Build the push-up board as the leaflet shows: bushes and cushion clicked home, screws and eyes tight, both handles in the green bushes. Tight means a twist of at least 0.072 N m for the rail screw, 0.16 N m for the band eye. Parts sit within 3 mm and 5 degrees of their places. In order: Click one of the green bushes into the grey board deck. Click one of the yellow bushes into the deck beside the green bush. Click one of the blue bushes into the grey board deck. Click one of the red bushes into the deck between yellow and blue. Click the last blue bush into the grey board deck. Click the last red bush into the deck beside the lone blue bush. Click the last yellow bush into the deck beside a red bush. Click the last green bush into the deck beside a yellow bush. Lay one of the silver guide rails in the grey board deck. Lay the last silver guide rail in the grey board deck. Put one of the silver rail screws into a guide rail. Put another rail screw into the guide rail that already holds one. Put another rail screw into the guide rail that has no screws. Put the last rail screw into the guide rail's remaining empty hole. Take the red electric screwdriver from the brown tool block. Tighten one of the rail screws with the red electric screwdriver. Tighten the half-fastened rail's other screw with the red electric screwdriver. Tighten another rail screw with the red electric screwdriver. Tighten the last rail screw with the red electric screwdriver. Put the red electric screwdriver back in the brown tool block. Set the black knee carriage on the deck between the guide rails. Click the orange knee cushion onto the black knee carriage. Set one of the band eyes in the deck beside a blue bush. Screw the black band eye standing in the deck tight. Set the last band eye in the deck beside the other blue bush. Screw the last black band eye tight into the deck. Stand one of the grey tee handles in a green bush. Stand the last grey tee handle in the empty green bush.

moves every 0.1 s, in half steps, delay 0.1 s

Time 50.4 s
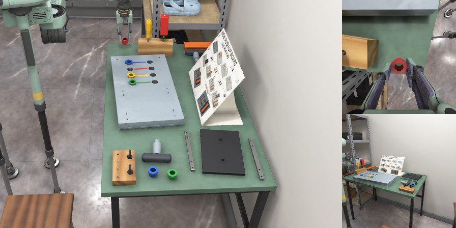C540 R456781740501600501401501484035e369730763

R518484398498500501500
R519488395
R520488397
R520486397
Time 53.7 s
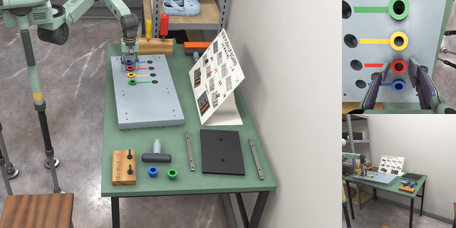C540 R467787678500600500401500484048e417721753

R500486500
hold
hold
hold
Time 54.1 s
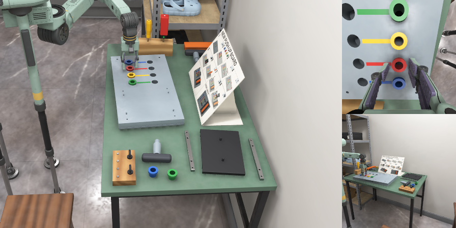C540 R467785678500600501401500484048e416720753

R500498500500500500472
hold
R500500500
R500504500
R500512500
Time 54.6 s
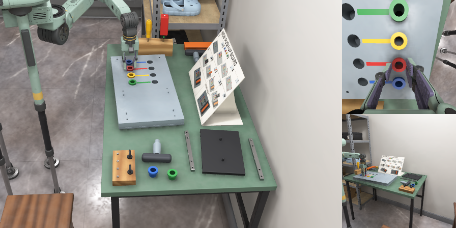C540 R467785678500600501401500484032e416720753

R500518500
R500522500
R500530500
hold
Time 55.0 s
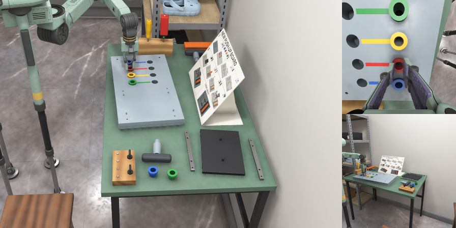C540 R467786678501600500401501484020e416720753

hold
R498514501
R498500501
R498498501
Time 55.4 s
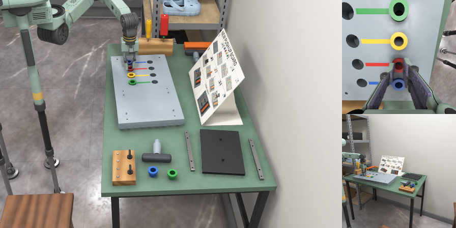C540 R467786678500600500401500484020e416720753

hold
R500498500
hold
R503498500500500500532
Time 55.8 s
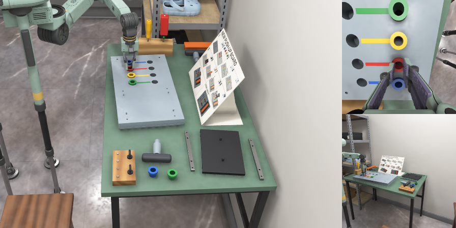C540 R467785678500600500401500484021e416720753

hold
R500496500
R500498500
R500502500
